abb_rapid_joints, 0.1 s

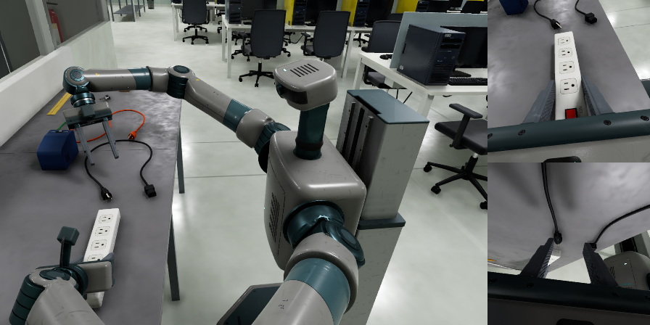R joints 112 46 -104 74 -33 95 -81, 603 -243 940, -32 60 -73, -91 -41 6, 60. L joints -56 127 53 113 157 -38 112, 551 121 885, 3 -82 -57, -100 -4 0, 52. Torso joints 461. Base. Camera 317 664 1453, -14 -85 -51, -99 14 4
T_ROB_R: MoveAbsJ [111.9,45.7,-103.7,74.4,-33.1,94.8,-80.9], vmax, fine, tool0;
T_ROB_R: g_MoveTo 59.5;
T_ROB_L: MoveAbsJ [-55.9,126.5,53.1,113.4,156.7,-37.9,112.4], vmax, fine, tool0;
T_ROB_L: g_MoveTo 51.8;
Set_torso [460.6];
Set_base [0.0,0.0,0.0];

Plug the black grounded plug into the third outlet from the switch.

T_ROB_R: MoveAbsJ [108.6,43.1,-101.3,74.0,-28.9,91.8,-83.7], vmax, fine, tool0;
T_ROB_L: MoveAbsJ [-56.0,126.4,53.2,113.4,156.9,-38.0,112.4], vmax, fine, tool0;
T_ROB_L: g_MoveTo 41.5;
Set_torso [459.8];
Set_base [0.0,0.1,0.0];
